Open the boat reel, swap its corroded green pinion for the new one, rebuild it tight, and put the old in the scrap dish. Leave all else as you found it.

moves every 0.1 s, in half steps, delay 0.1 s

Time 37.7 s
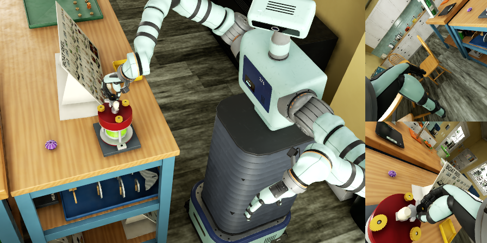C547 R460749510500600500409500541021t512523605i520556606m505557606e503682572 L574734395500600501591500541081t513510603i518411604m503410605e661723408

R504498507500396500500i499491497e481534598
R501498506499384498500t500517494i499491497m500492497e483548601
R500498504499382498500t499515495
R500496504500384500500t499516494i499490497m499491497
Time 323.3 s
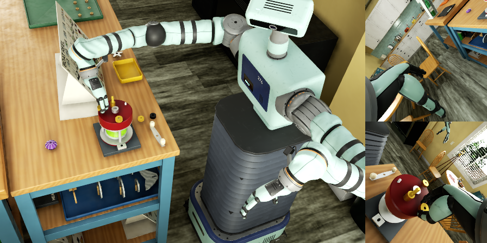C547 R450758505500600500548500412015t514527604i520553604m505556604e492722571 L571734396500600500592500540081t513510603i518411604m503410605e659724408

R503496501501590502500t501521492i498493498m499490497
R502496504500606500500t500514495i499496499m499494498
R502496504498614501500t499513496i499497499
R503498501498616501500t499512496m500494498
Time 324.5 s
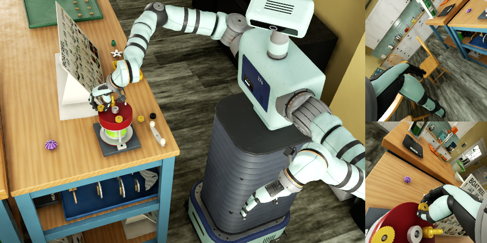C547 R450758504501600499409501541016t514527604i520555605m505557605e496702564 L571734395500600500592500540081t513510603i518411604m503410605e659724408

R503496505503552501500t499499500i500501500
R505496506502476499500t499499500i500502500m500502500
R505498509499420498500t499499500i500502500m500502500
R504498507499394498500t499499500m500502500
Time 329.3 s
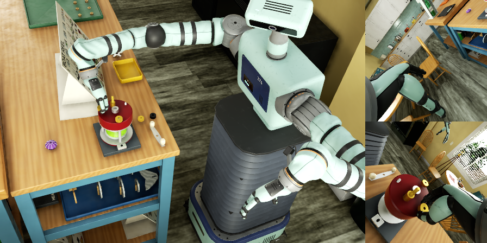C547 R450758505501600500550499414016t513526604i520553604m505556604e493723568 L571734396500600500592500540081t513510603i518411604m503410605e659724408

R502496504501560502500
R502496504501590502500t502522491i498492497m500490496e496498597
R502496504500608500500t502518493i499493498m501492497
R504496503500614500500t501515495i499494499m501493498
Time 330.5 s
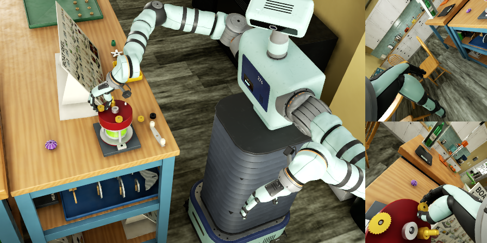C547 R451758504501600499400501509017t513526604i521555605m505557605e493706576 L571734396500600500592500540081t513510603i518411604m503410605e659724408

R502496504503602501500t499500500i500500501m500501500
R504496503503552501500t499499499i500501500m500502500
R505496504501476502500t499498499i500502500m500502500
R502498508501420502500t499497500m500502500
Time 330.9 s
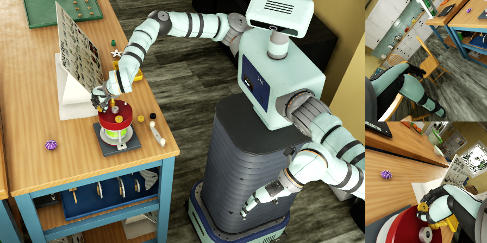C547 R451758504501600500424501565020t513525604i521557606m505559605e496702560 L571735395500600500592500540081t513510603i518411604m503410605e659724408

R501498506500394500500i500501500
R502496504500386500500e484530603
R502496504500384500500m500499500
R499496503500382500500
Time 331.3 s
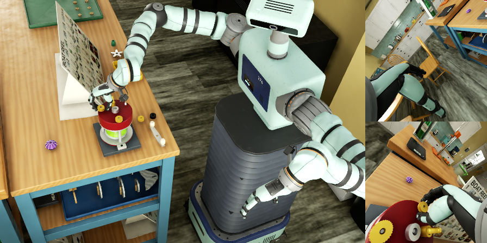C547 R451758505501600501400501491025t512523604i521559606m505560605e493708582 L571734396500600500592500540081t513510603i518411604m503410605e659724408

R499496503497382499500
R498498505497384499500
R498498505499384498500
R497496504499384498500
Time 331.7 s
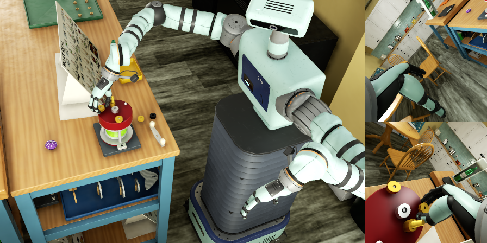C547 R451758505500600501445501416024t512522604i521559606m505560605e493718591 L571734396500600500592500540081t513510603i518411604m503410605e659724408

R496498502497384499500
R499498503498388501500t500502501i499495500m500495500
R503498501498398501500t501505499i498495499m500497499
Rt502514496i498491497m500493497
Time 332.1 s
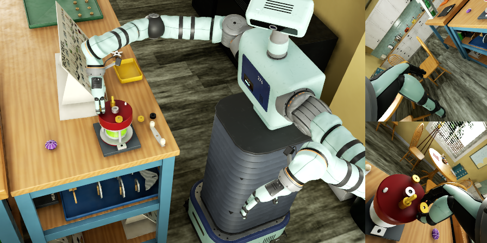C547 R450758505500600500528500404022t512523604i521557606m505558605e492723574 L571734396500600500592500540081t513510603i518411604m503410605e659724408

R504496503501524502500t503523491i498488496m499490495
R503496505503582501500t502525490m499490496
R503496505501608502500t502525490i499489497m499490497e502478591
R504496503501616502500i498488496m500489496
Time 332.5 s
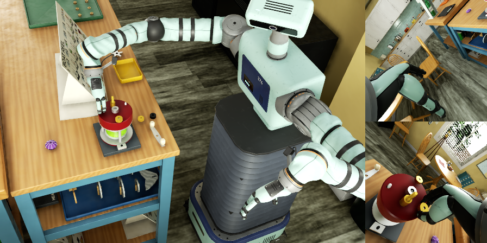C547 R450758505500600501502501400016t513526603i520554605m505555604e492722587 L571734396500600500592500540081t513510603i518411604m503410605e659724408

R505496502498616501500i498487496
R504496500498616501500t502520492i498488496
R503496501498618501500t502517494i499490497m500491497
R503496501498618501500t502514495i499492497m500492497
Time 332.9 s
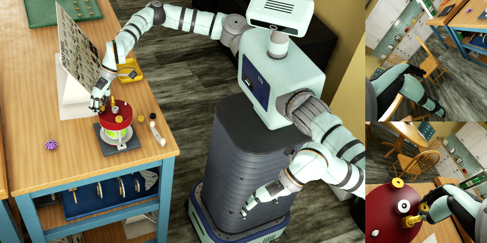C547 R451758504501600501424501435016t512527603i520554605m505556605e493711589 L571734396500600500592500540081t513510603i518411604m503410605e659724408

R504496503501618502500t502512496i499493498m500493498
R502496504501618502500t502510497i498494498m500493498
R501496502501618502500
R502496504504612503500t500505499i499496499m500496499
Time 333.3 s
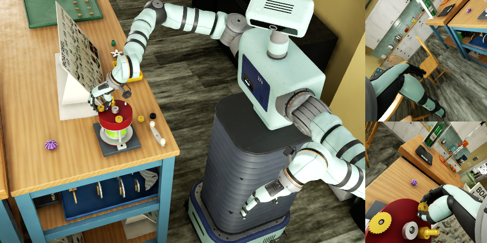C547 R450758504502600499402502519017t512526604i520555605m506557605e494703569 L571734395500600500592500540081t513510603i518411604m503410605e659724408

R502496504504602503500t500501500i501500500m500501500
R502496504501554502500t499500500i501501500
R503496505501476502500t499499499i500502500m500502500
R504496507501420502500t500498500i500502500m500502500
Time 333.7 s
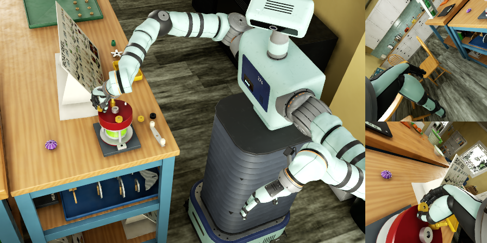C547 R450758504501600500424501565020t512525604i521557605m506559605e497702560 L571734395500600500592500540081t513510603i518411604m503410605e659724408

R502496508500394500500m500502500e477516600
R500496504500386500500t500499500i500501500m500501500e483528601
R501498502500384500500m500499500
R501496502497384499500m500498500
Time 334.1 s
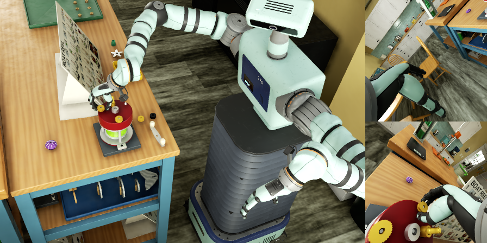C547 R451758504501600501400501490024t512524604i521559605m506560605e493707582 L571734396500600500592500540081t513510603i518411604m503410605e659724408

R500498504497384499500t500497500i499500500m500499500
R498498505497384499500
R498496505498384501500m500499500
R497496504500384500500
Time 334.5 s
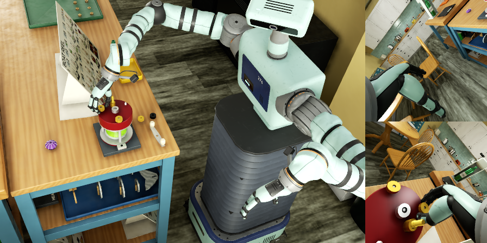C547 R451758505500600501445501416026t512521604i520559605m506559605e493717591 L571734396500600500592500540081t513510603i518411604m503410605e659724408

R498498501499382498500
R500498500497388499500t501503501i500495500
R503498501498398501500
R503498501498426501500
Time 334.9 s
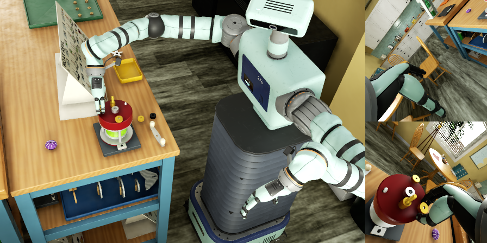C547 R450758505500600500528500404024t512522604i520557605m506559605e492723574 L571734396500600500592500540081t513510603i518411604m503410605e659724408

R505496502500466500500t501505499i499498499m500496499
R505496504t501515495i499493498m499491497
Rt503525490i498489496m499487495
Rt503525490i498488496
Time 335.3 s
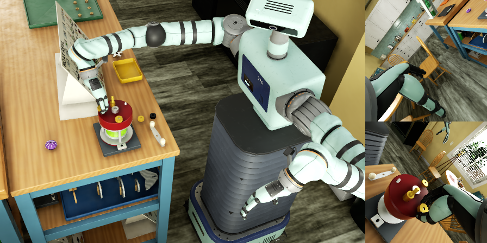C547 R450758505501600500550499414018t512525604i520555605m505556604e493722568 L571734396500600500592500540081t513510603i518411604m503410605e659724408

R503496501501522502500t504525489i498487495m500488495
R503496501501560502500t504526489i498485495m500486495
R502496504500590500500t503526489i498486495m500488495
R503496505500606500500t502523491i498488496m500489496
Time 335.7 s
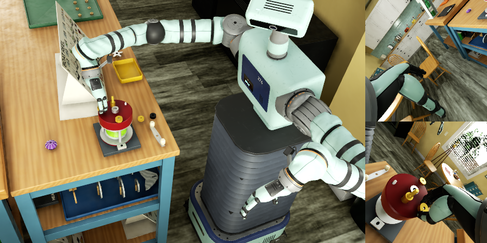C547 R450758505500600501521501402016t513526604i521553605m505555604e492723582 L571734396500600500592500540081t513510603i518411604m503410605e659724408

R503496505500614500500t502518493i498492497m500491497
R502496504498616501500t503513496i498494499m500493498
R504498503498616501500t503509497i498496499m500494498
R502498504500616500500t504507498i498496499m499495498
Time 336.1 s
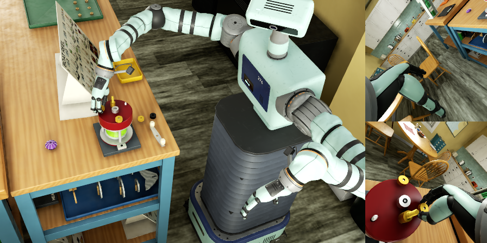C547 R451758504501600501440501420017t510526604i521554605m506556605e493714591 L572734395500600500592500540081t513510603i518411604m503410605e659724408

R502496504500618500500t505505499i499496499m499495499
R500496504501620502500t505506499i499495499m499493498
R498496505504620503500t503510497i499493498m499488496
R499496507503618501500t504517494i498490497m499484494
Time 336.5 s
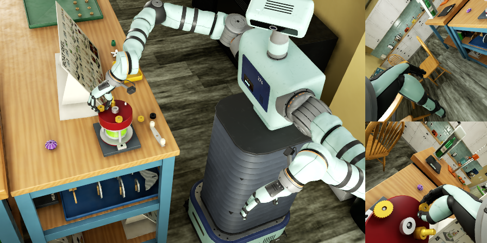C547 R451758504501600499400501497017t512526604i520553605m506559606e493705575 L571734395500600500592500540081t513510603i518411604m503410605e659724408

R500496509503612501500t502509497i499496498m500492497
R501494511504604503500t499498500i500502500m500501500
R504494512504556503500t499497500i500504500
R506494512503478501500t500496501i500506502m500501500
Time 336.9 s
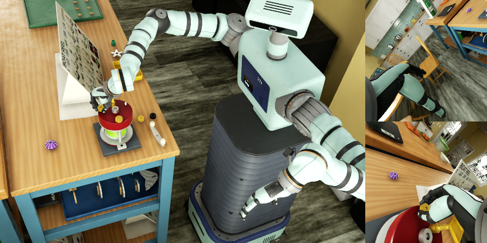C547 R450758503500600499426501568015t512528603i521550604m506561606e497702557 L571735395500600501592500540081t513510603i518411604m503410605e659724408

R506494515500422500500i500506501m500501499
R503496514500396500500t500497501i500505501m500501500
R500496509500386500500t500498500i499504500m500501500e483530601
R500496504500382500500m500499500
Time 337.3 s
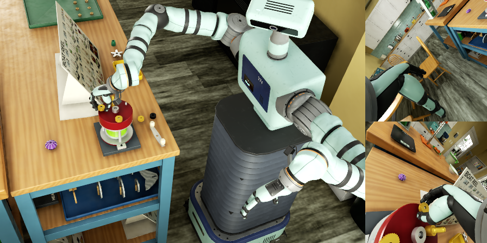C547 R451758504500600499403500525023t512524604i522557605m506562606e494704571 L572734396500600500592500540081t513510603i518411604m503410605e659724408

R499496503500382500500i499500500
R497496504500382500500t500498500i499501500m500498500
R497496504501388502500t501502501i499496501m500494500
R497496506498398501500
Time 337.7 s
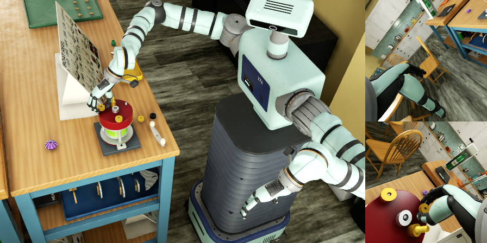C547 R451758505501600501427501432024t512522604i520558605m506561606e493715591 L571734396500600500592500540081t513510603i518411604m503410605e659724408

R498496505498440501500i500496500m500494499
R499496503498506501500t501507498i500497499m500496498
R501498502500560500500t501516494i499494497m499493496
R503498501500594500500t501519493i499493497m499493496
